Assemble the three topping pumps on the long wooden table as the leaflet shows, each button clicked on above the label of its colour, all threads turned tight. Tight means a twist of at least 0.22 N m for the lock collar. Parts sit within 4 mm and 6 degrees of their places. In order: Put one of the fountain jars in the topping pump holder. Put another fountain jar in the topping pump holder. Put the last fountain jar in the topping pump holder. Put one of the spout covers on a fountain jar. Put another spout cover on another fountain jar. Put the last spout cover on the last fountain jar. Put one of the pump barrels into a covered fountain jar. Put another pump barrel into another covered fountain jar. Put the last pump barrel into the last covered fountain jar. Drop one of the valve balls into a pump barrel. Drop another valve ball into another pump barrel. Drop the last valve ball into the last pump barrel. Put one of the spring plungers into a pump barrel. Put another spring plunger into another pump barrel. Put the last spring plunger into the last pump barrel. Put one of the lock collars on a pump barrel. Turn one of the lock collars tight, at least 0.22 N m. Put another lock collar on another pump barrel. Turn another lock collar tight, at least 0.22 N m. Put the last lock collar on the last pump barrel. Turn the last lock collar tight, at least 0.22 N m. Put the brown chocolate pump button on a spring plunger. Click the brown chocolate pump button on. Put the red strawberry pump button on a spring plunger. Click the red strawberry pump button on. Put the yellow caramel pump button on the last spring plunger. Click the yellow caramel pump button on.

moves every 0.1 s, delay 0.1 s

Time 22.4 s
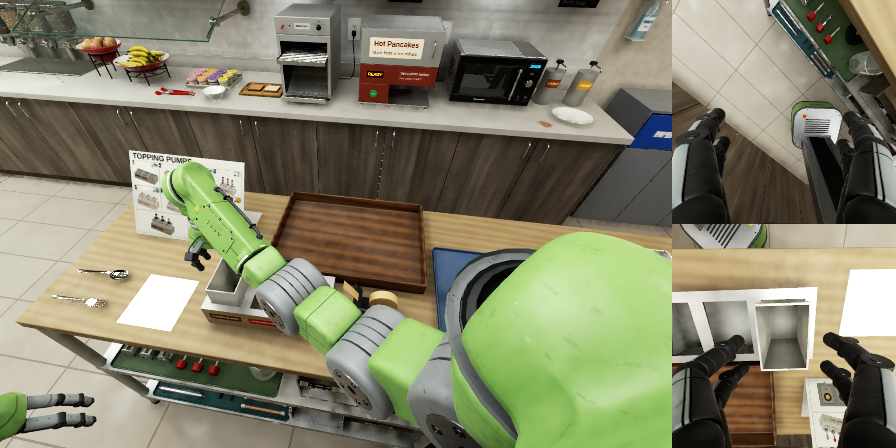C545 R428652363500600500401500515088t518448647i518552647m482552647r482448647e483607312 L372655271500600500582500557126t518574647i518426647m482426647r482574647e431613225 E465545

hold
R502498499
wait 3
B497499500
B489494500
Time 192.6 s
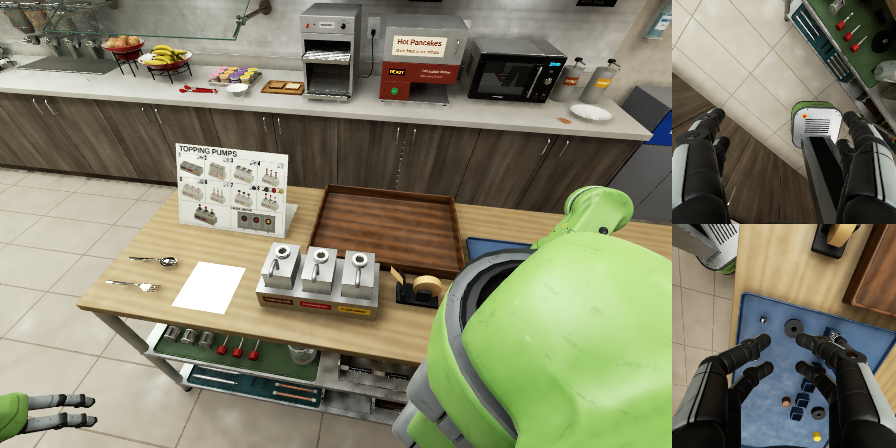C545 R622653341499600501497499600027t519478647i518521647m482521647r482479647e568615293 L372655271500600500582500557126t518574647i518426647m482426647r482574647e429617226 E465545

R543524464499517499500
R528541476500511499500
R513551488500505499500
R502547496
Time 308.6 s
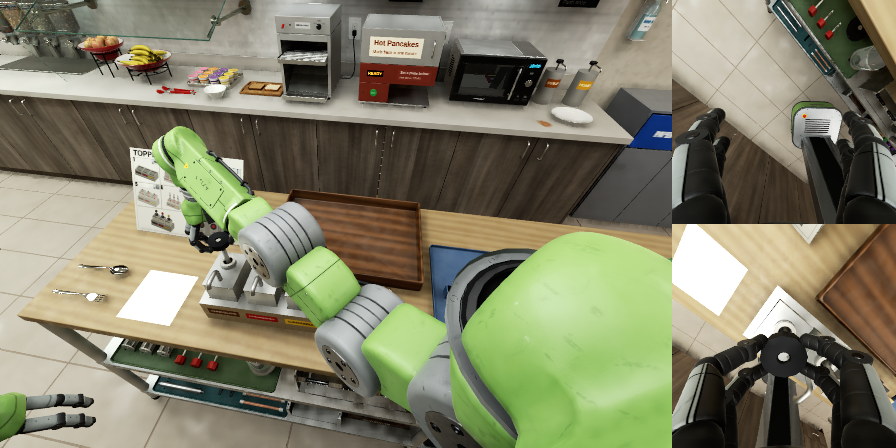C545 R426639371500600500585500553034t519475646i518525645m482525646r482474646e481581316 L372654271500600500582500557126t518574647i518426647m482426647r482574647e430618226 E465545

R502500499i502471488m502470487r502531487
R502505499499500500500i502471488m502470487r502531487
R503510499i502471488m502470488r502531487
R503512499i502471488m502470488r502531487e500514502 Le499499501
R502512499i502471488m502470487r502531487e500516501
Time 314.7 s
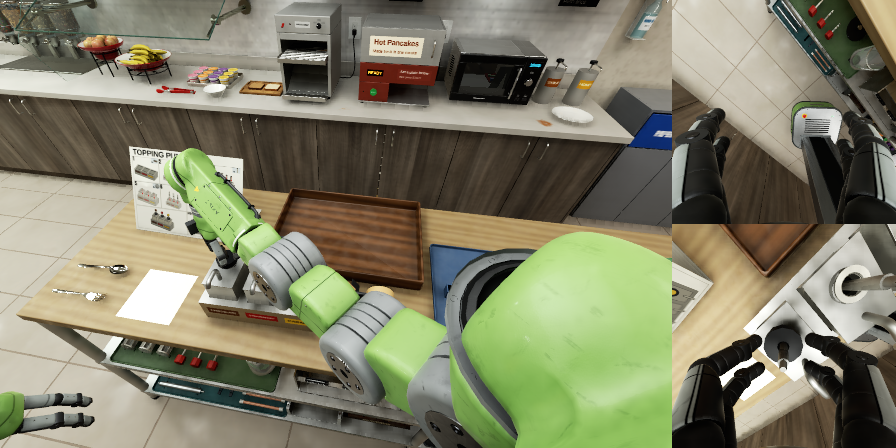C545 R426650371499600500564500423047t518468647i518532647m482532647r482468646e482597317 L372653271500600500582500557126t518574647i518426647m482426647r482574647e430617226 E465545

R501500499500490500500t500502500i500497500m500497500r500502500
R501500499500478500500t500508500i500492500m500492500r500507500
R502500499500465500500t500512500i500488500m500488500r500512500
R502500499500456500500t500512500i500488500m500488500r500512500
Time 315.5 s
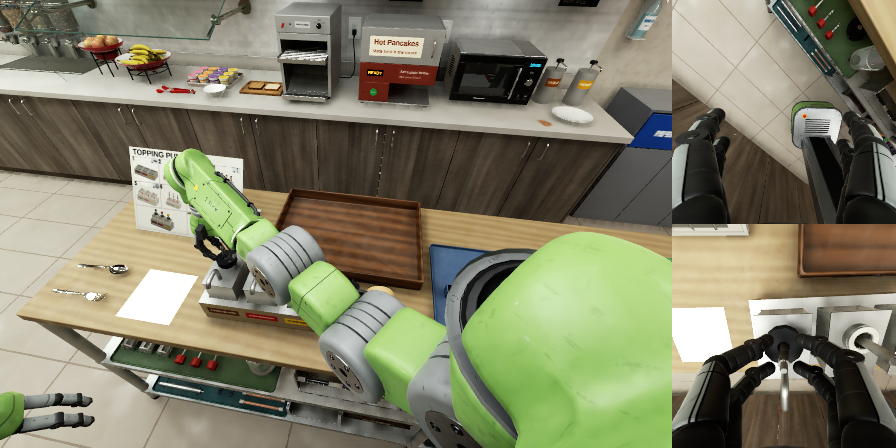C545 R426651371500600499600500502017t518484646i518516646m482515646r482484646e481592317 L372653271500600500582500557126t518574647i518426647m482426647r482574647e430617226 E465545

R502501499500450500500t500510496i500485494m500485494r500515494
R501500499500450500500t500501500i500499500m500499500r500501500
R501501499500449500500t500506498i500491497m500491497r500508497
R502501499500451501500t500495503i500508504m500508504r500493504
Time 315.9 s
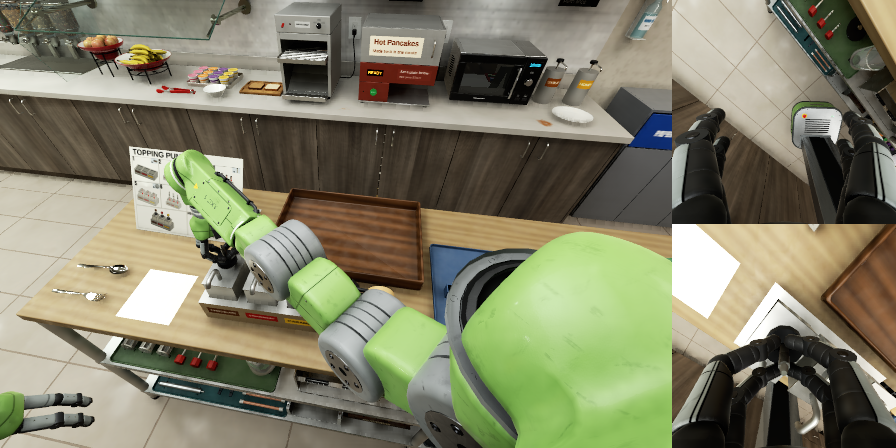C545 R426652371500600499574500567004t518489645i518509644m482508644r482491644e481589317 L372653271500600500582500557126t518574647i518426647m482426647r482574647e430617226 E465545

R502500499500459501500
R502501499500471500500
R502502499500484500500
R502504499i500501500r500499500
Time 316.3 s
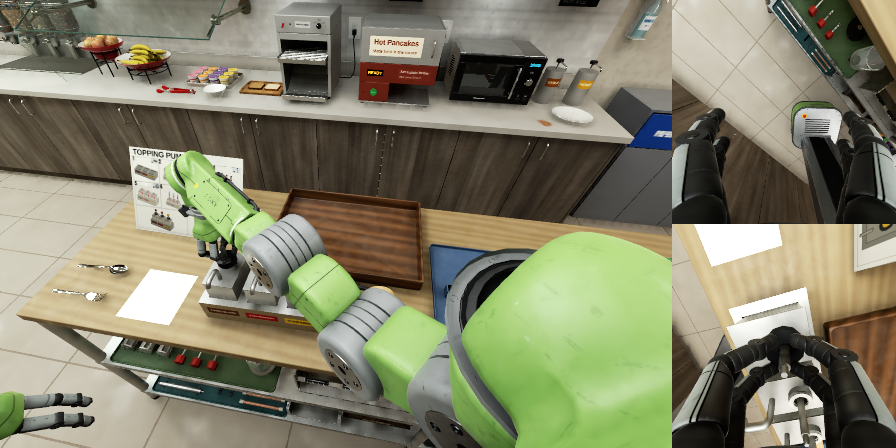C545 R426653371501600499531500595013t518485647i518514647m482514647r482486647e481587317 L372653271500600500582500557126t518574647i518426647m482426647r482574647e430617226 E465545

R502505499
R502505499500502500500m500501500
R502505499500512500500
R502505499500524500500
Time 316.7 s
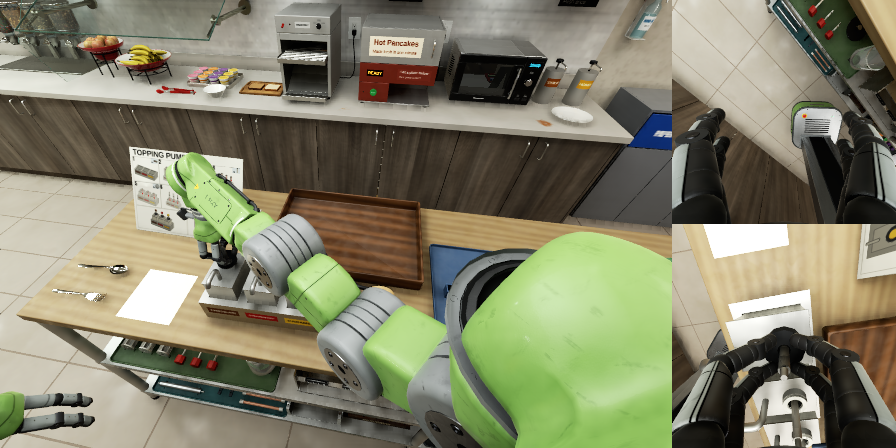C545 R426653372500600500531500595013t518485647i518515646m482514646r482485646e481588317 L372653271500600500582500557126t518574647i518426647m482426647r482574647e430617226 E465545

R502505499500540500500
R502505499499552499500
R502505499499558500500
R502505499500559500500
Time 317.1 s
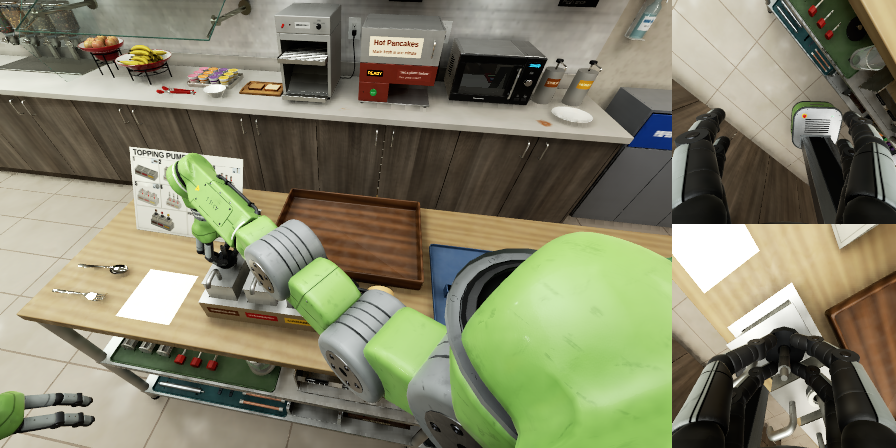C545 R426653372500600499578501562013t518485647i518515646m482515646r482485646e481591317 L372654271500600500582500557126t518574647i518426647m482426647r482574647e430617226 E465545

R502505499500559499500i500501501
R502505499499560499500m500501501
R502505499499560500500i500502501
R503505499500559500500t501499500
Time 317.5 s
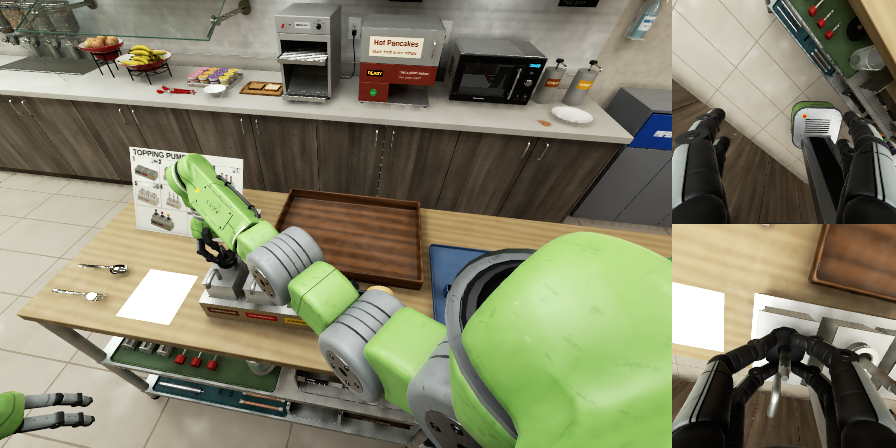C545 R426653372499600500599501485013t518485647i518514646m482515646r482485646e481596317 L372653271500600500582500557126t518574647i518426647m482426647r482574647e430617226 E465545

R503505499500559500500
R502505499499559500500
R502505499499560500500
R502505499499559499500i500503501
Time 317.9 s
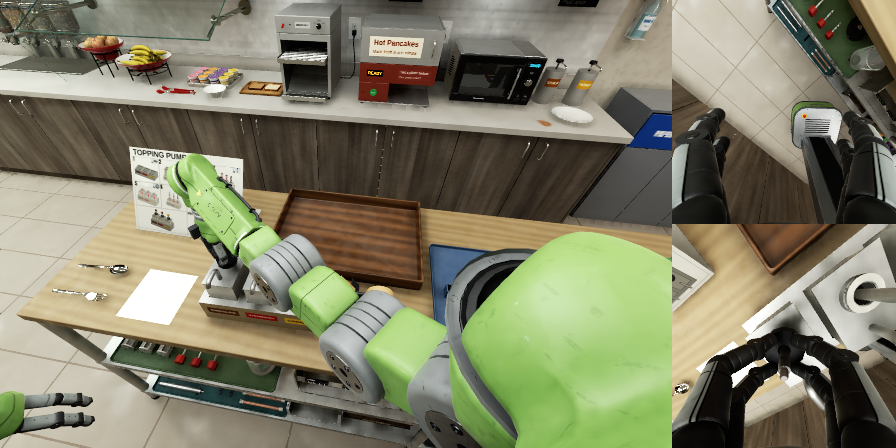C545 R426654372499600500557501418013t519485646i518514646m482515646r482485646e481599317 L372653271500600500582500557126t518574647i518426647m482426647r482574647e430617226 E465545

R502505498500559499500
R502505498500559500500
R502505498500560500500i500504501
R503505499499559500500t499500500
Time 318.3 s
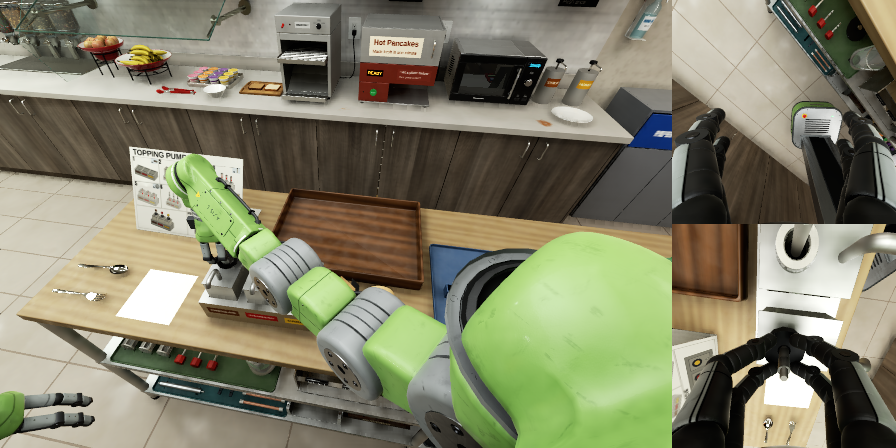C545 R426654372499600501478501402013t519485646i518514646m482515646r482485646e481602317 L372653271500600500582500557126t518574647i518426647m482426647r482574647e430617226 E465545

R502505499499559500500
R502505498499560500500i500504502
R502505498500560499500t500500501m500501501
R502505498499559499500
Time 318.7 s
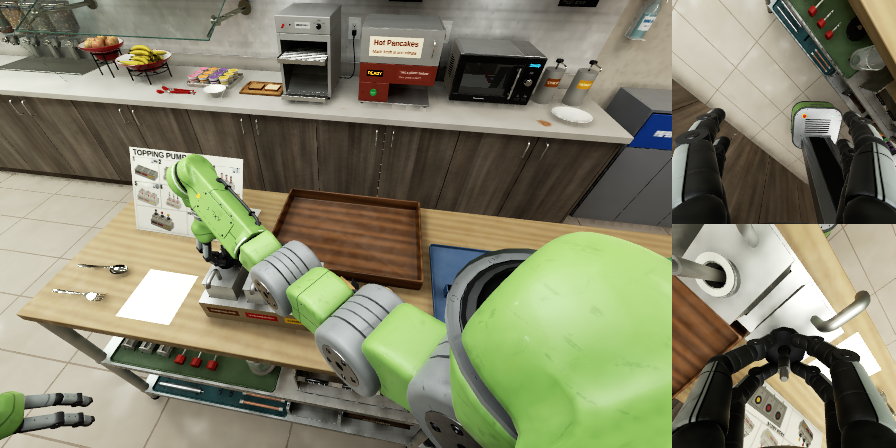C545 R426654372500600501413500450014t518485646i518515646m482515647r482485646e480603318 L372653271500600500582500557126t518574647i518426647m482426647r482574647e430617226 E465545

R502505498499559500500
R502505498500559500500
R502505498500559500500
R502505499500560500500
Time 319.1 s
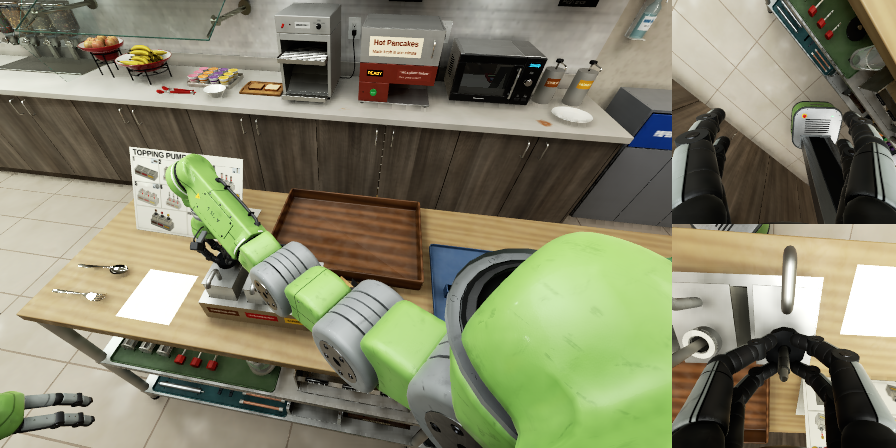C545 R426654372500600501404500529014t518485647i518515647m482515647r482485646e480604318 L372653271500600500582500557126t518574647i518426647m482426647r482574647e430617226 E465545

R502505499499559500500
R502505499499557500500m500501500
R502505499500548500500
R502505498500536499500
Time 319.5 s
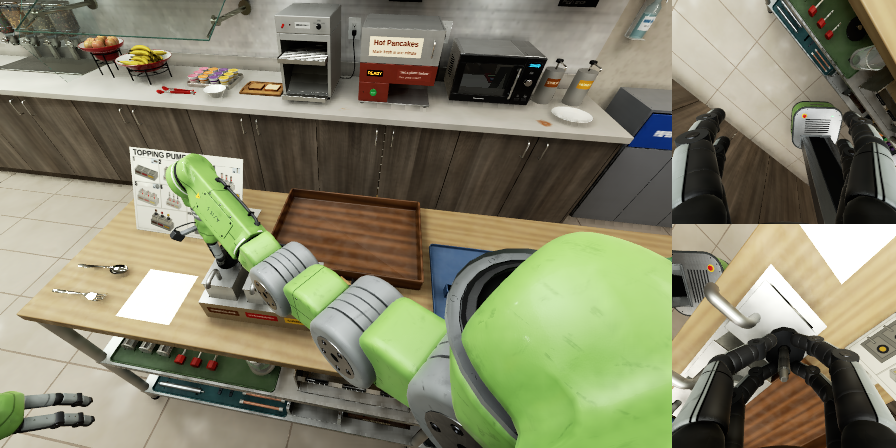C545 R426654372500600500454500589014t518485647i518515647m482515647r482485646e480604318 L372653271500600500582500557126t518574647i518426647m482426647r482574647e430617226 E465545

R502505499500520499500
R502505499
R502505499500502500500
hold
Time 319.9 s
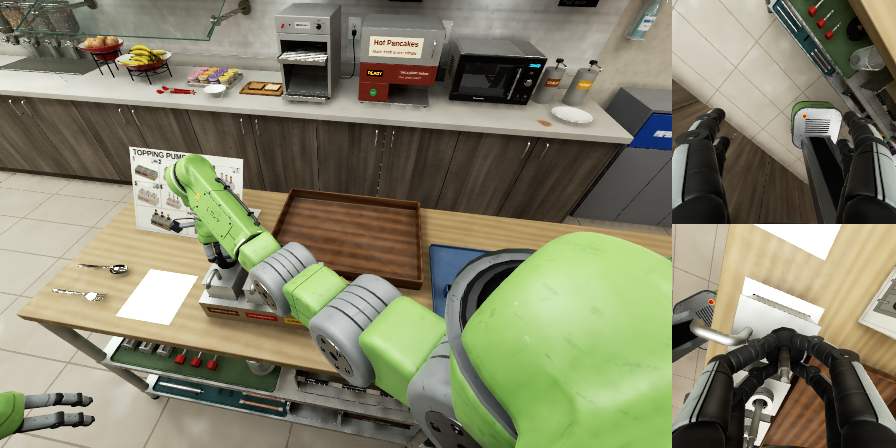C545 R426654372500600500476500597014t518485647i518515647m482515647r482485646e480605318 L372653271500600500582500557126t518574647i518426647m482426647r482574647e430617226 E465545

Rt500500499
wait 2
R502501498i500504501
R502498498
R502495499
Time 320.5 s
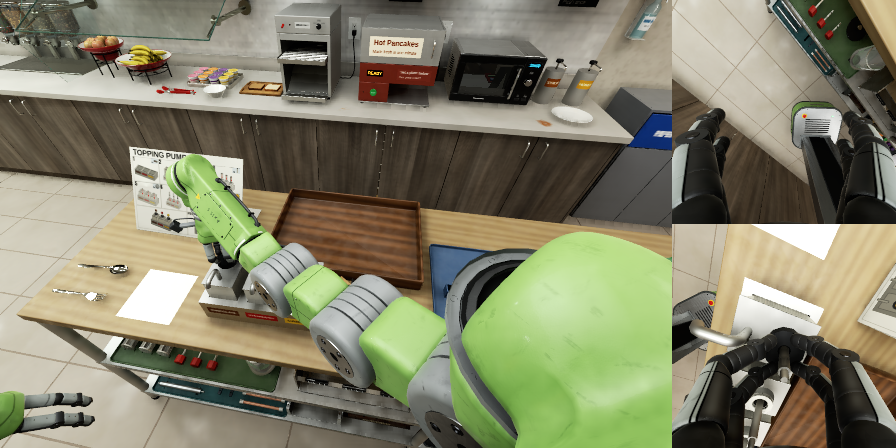C545 R426654371500600500477500597014t518485646i518516647m482516647r482485646e480605318 L372653271500600500582500557126t518574647i518426647m482426647r482574647e430617226 E465545

R502493499500499500500t500500501
R502494499500489500500i500498500m500499500
R503497498500477500500i500497499
R502498498500461500500
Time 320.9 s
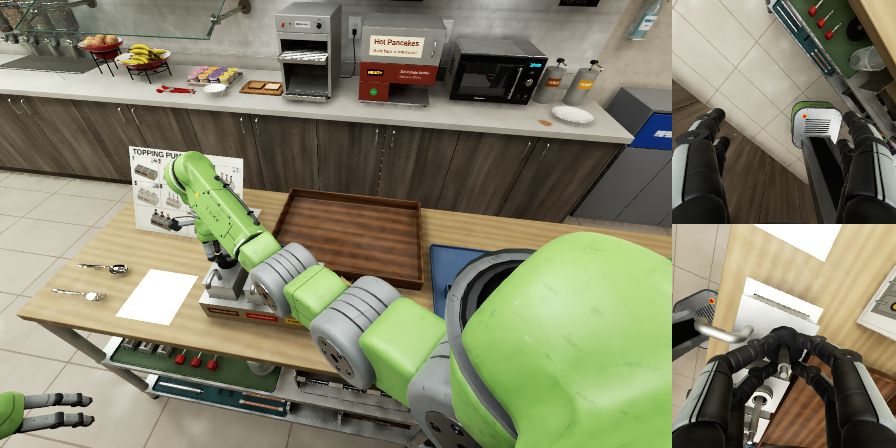C545 R426652371500600500467500594016t518485647i518517647m482515647r482485647e480604317 L372653271500600500582500557126t518574647i518426647m482426647r482574647e430617226 E465545

R502499499500450500500
R501499500500444500500
R502500499500443500500
R502500499500443500500
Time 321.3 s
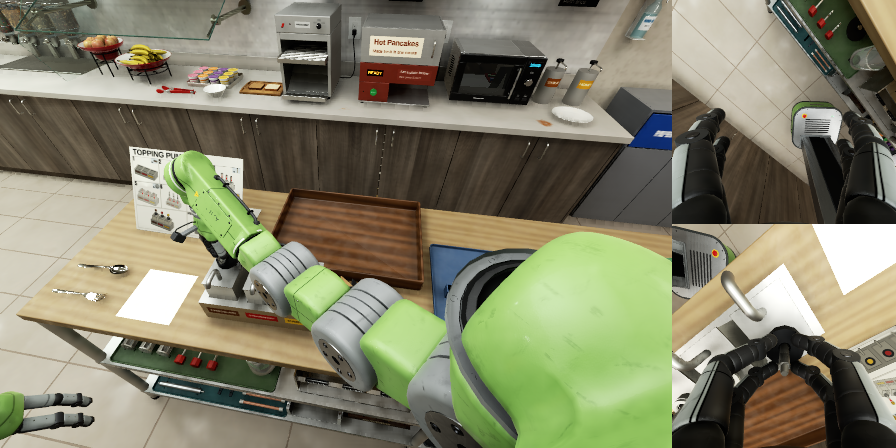C545 R426652371500600500414500551015t518485647i518516647m482515647r482485647e481603317 L372653271500600500582500557126t518574647i518426647m482426647r482574647e430617226 E465545

R502500498500443500500
R502499499500443500500
R502499499500443500500
R502500499500443500500
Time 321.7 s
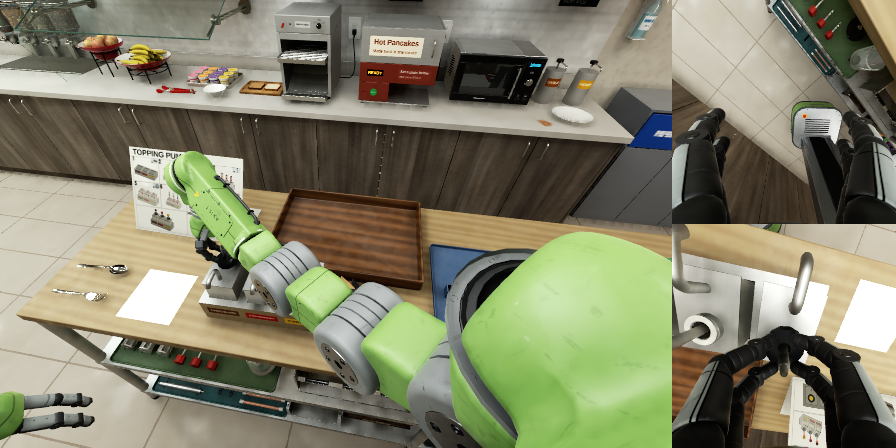C545 R426652371500600500404500473015t518485647i518516647m482515647r482485647e481602317 L372653271500600500582500557126t518574647i518426647m482426647r482574647e430617226 E465545

R501500499500443500500
R501499499500442500500
R502499499500442500500
R502500499501443500500
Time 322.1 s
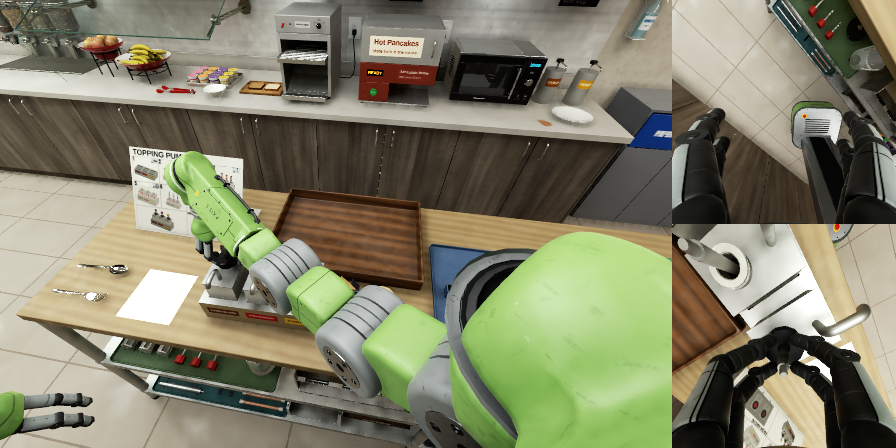C545 R426652371500600500445500416015t518485647i518516647m482515647r482485647e481601317 L372653271500600500582500557126t518574647i518426647m482426647r482574647e430617226 E465545

R502500499500443500500
R501499499500443500500
R502499499500443501500
R502500499500443501500
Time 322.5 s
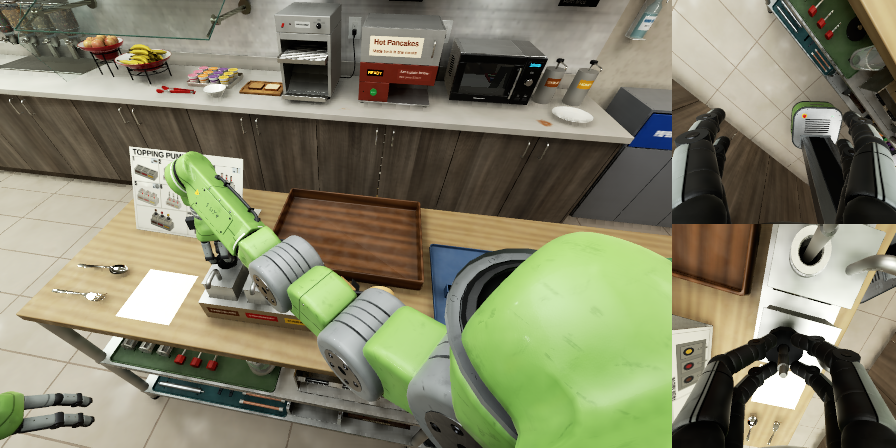C545 R426652371500600500532500405014t518485647i518516647m482515647r482485647e481598317 L372653271500600500582500557126t518574647i518426647m482426647r482574647e430617226 E465545

R502500499500443500500
R502499499500443500500
R501499499500443500500
R501499499500442501500
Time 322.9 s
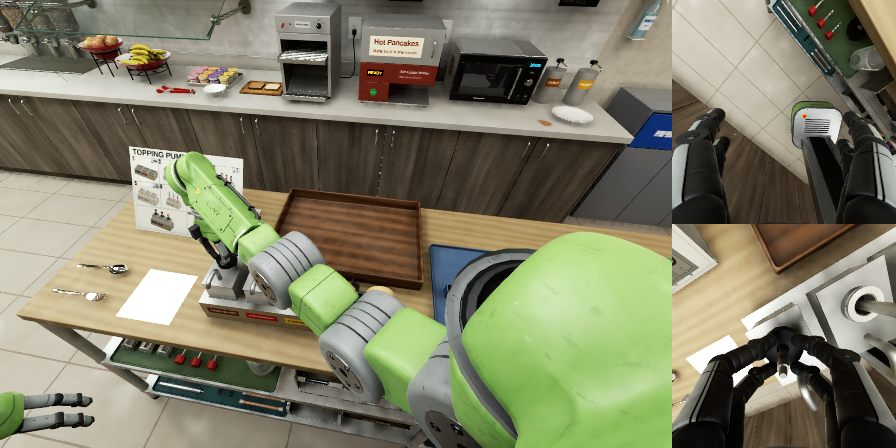C545 R427653371500600499591500458014t518485647i518516647m482515647r482485647e481595317 L372653271500600500582500557126t518574647i518426647m482426647r482574647e430617226 E465545

R501499499500443501500
R503500499500443500500
R502499499501443500500
R502499499501443501500
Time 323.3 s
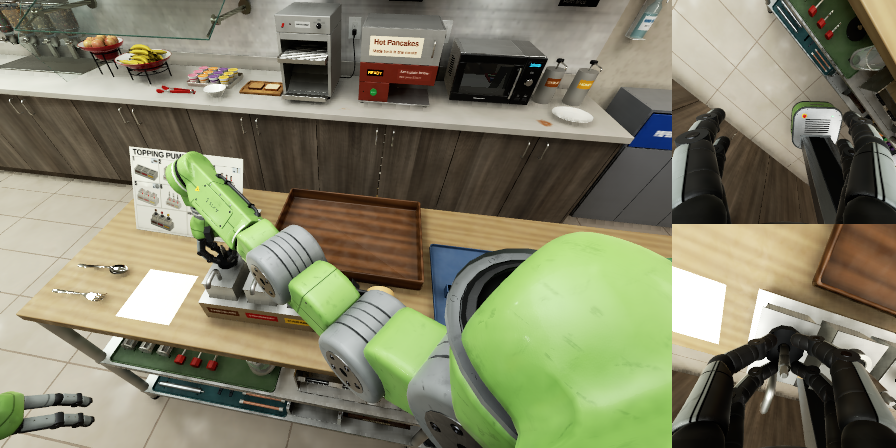C545 R427653371500600499593500537014t518485647i518516647m482515647r482485647e481592317 L372653271500600500582500557126t518574647i518426647m482426647r482574647e430617226 E465545

R502500499500445500500
R502499499500454500500
R501499499500466500500
R501503499500481500500
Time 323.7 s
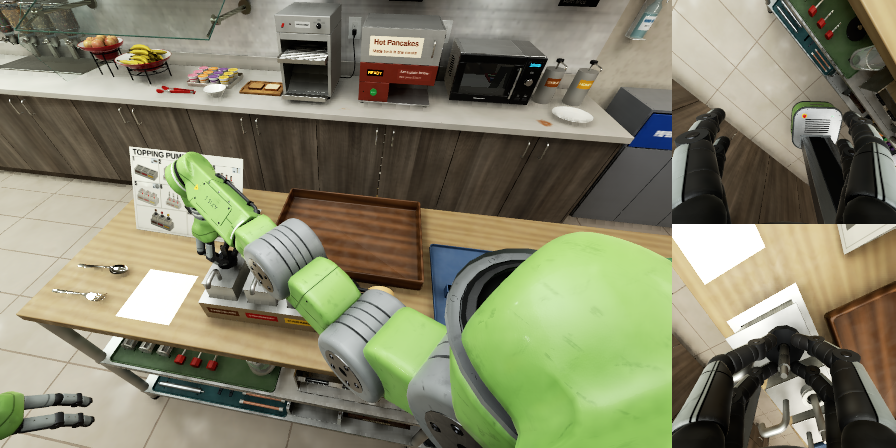C545 R427653371500600500546500589014t518485647i518516647m482515647r482485647e481588316 L372653271500600500582500557126t518574647i518426647m482426647r482574647e430617226 E465545

R501505499
R502505499
R502505499500503500500
R502505499499512500500
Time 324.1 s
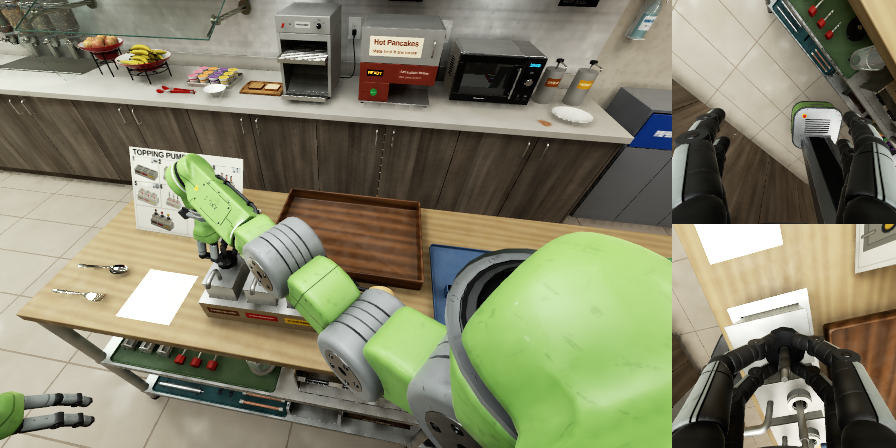C545 R426654371500600500536500593014t518485647i518515647m482515647r482485647e481589317 L372653271500600500582500557126t518574647i518426647m482426647r482574647e430617226 E465545

R502505499499524500500
R502505499500540500500i500499500
R502505499500552500500
R502505499499558500500
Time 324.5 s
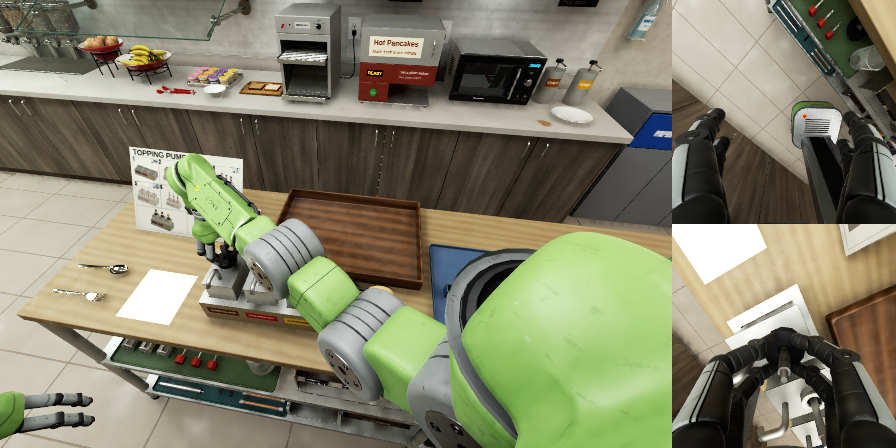C545 R426654372500600500570500572014t518485647i518515646m482515646r482485646e481592317 L372654271500600500582500557126t518574647i518426647m482426647r482574647e430617226 E465545

R502505499499559500500
R502505499500559499500m500501500
R502505498500559499500
R502505499499560500500t501500499
